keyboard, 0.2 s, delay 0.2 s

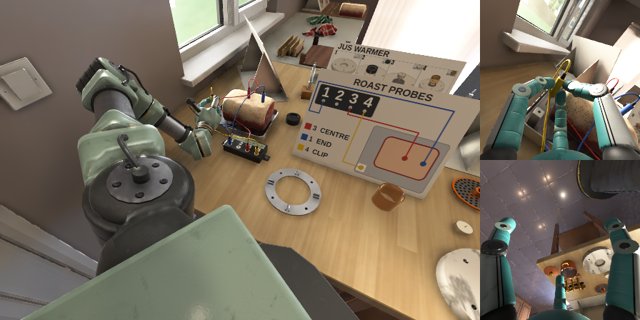R 496 303 -266, 0 100 0, -15 0 99, 142, tips 0 -82 147, 71 41 147, -71 41 147. L -101 447 703, 12 -5 99, 49 -87 -10, 11, tips 0 13 145, 15 -9 147, -10 -4 144. Base. Head 57 48. Camera 1426, 0 74 67, 100 0 0

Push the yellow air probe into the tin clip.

L> f5 s1 x11
